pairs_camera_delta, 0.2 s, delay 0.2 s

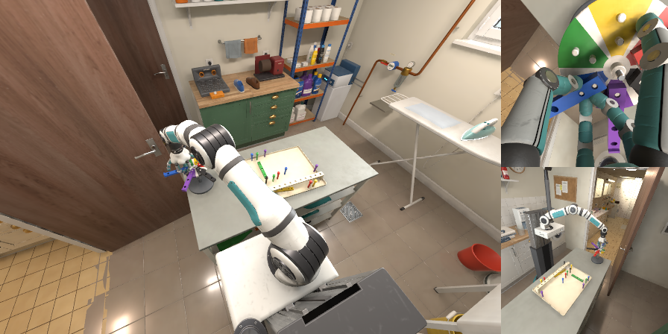R -371 8 954, -3 62 78, 39 73 -56, 16, tips 0 -17 145, 89 -29 145, 7 13 144, -7 13 145, -88 -29 145. Base. Camera 933, 0 -63 -78

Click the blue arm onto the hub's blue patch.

position x=+0 y=-2 z=-2 rotation rx=-0.3 ry=+0.2 rz=-0.2 grip=+3 thumb thumb_x=+0 thumb_y=-1 thumb_z=+0 index index_x=+1 index_y=+0 index_z=+0 middle middle_x=+2 middle_y=+1 middle_z=+1 ring ring_x=-2 ring_y=+1 ring_z=+1 little little_x=+0 little_y=+0 little_z=+0 | base forward=+0 left=+0 turn_left=+0.0
